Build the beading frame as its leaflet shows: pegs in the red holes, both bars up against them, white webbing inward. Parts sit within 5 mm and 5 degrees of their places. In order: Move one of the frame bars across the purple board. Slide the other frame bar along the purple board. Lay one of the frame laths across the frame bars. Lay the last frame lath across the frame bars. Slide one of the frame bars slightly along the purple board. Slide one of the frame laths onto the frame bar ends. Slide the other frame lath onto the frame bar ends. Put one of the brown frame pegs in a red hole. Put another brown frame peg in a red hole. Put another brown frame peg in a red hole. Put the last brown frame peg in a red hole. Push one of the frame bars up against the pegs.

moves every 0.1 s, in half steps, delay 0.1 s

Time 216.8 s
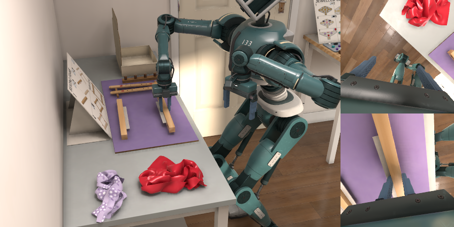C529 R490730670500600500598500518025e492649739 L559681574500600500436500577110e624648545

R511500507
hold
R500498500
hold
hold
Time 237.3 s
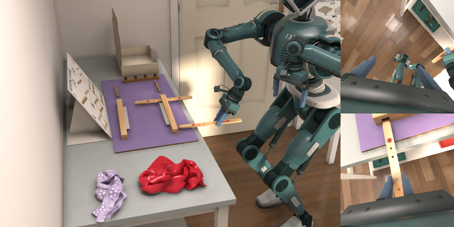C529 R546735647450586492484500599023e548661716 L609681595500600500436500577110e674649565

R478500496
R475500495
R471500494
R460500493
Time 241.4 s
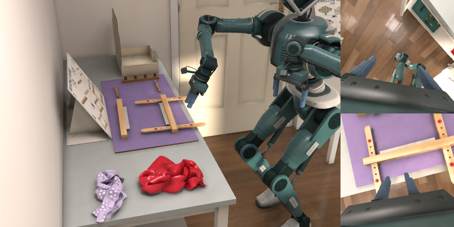C529 R515719663458590494484499599038e542651738 L609681595500600500436500577110e674649565

B528511500
R497504497 B541516500
B551520499
B554521499
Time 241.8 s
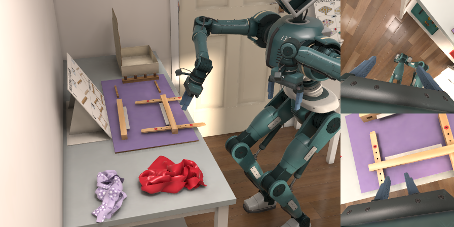C529 R507719655458590494484499599038e534651731 L601680588500600500436500577110e666649558

B552520500
B545517500
B534513500
B520508500
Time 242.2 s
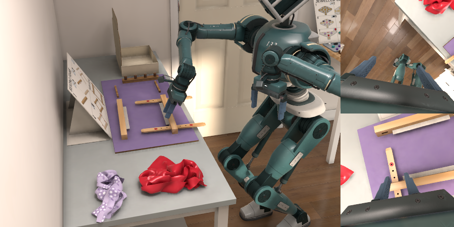C529 R488720640458591494484499599038e516651716 L582681572500600500436500577110e648649543

hold
hold
hold
hold
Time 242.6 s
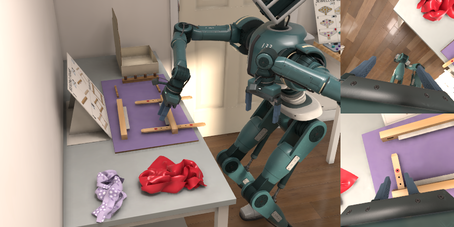C529 R485719636458590494484499599038e512651712 L579680569500600500436500577110e644649539

hold
hold
R500516500
R500534500
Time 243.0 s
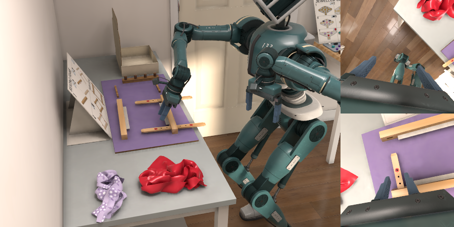C529 R485720636458590494484499599038e512651712 L579681568500600500436500577110e644649539

R502538499
R500528500
R500518500
R500510500
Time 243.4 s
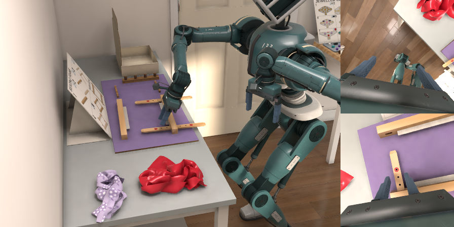C529 R485727636458591494484499599038e512655711 L579681568500600500436500577110e644649539

hold
hold
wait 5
R501500502
hold
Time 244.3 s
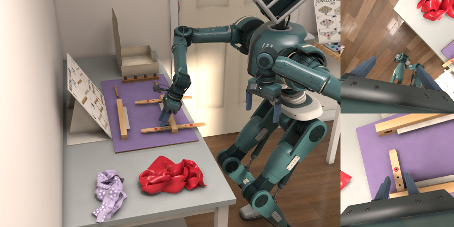C529 R485727636458590494484499599038e512655711 L579681568500600500436500577110e644649539

hold
hold
R500516500
R500534500
R501538502
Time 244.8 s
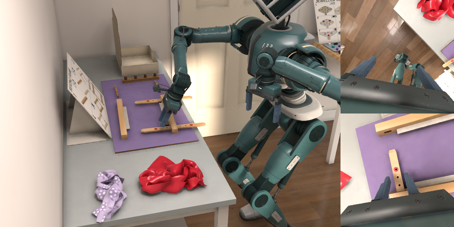C529 R485728636458590494484499599038e512655711 L579681568500600500436500577110e644649539

R500528500
R500516500
R502508499500500500478
R500504500
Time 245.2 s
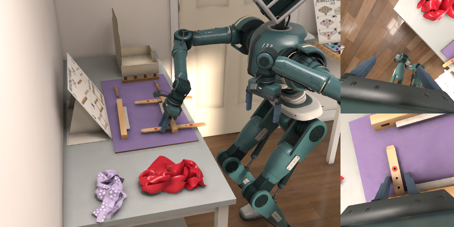C529 R485735636458590494484499599038e512659710 L579681568500600500436500577110e644649539

R500504500
R500502500
hold
hold
